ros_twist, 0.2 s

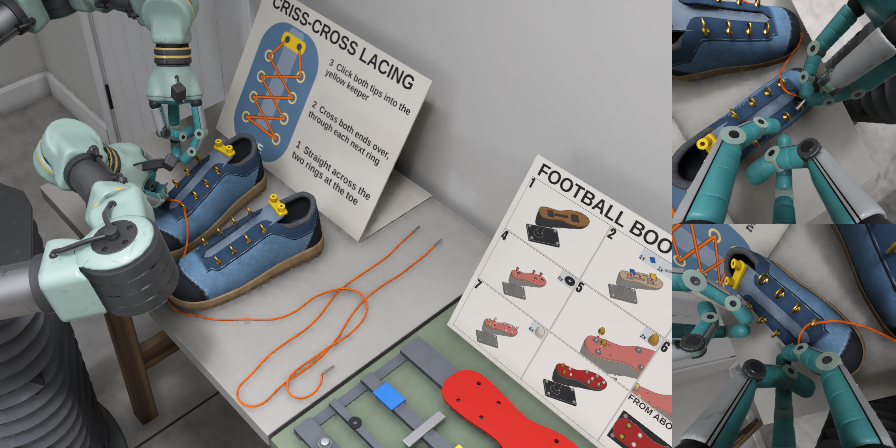R 436 96 107, 45 47 -76, -55 -52 -65, 7, tips 0 24 111, 6 2 145, -4 2 145. L 477 143 127, -13 -46 -88, -84 -42 34, 21, tips 0 -28 102, 11 -7 146, -12 -7 146. Base. Camera 461 -954 1000, 18 69 -70, 97 -26 0

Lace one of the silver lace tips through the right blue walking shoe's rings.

right_twist: {linear: {x: 0.005, y: 0.014, z: -0.001}, angular: {x: -0.01, y: 0.01, z: 0.02}}
right_gripper: {position: 0.018}
right_thumb: {thumb_x: 0.000, thumb_y: 0.000, thumb_z: 0.000}
right_index: {index_x: 0.000, index_y: 0.000, index_z: 0.000}
right_middle: {middle_x: 0.000, middle_y: 0.000, middle_z: 0.000}
left_twist: {linear: {x: 0.000, y: 0.000, z: 0.000}, angular: {x: 0.00, y: 0.00, z: 0.00}}
left_gripper: {position: 0.021}
left_thumb: {thumb_x: 0.000, thumb_y: 0.000, thumb_z: -0.009}
left_index: {index_x: 0.000, index_y: 0.000, index_z: 0.000}
left_middle: {middle_x: 0.000, middle_y: 0.000, middle_z: 0.000}
cmd_vel: {linear: {x: 0.000, y: 0.000}, angular: {z: 0.00}}
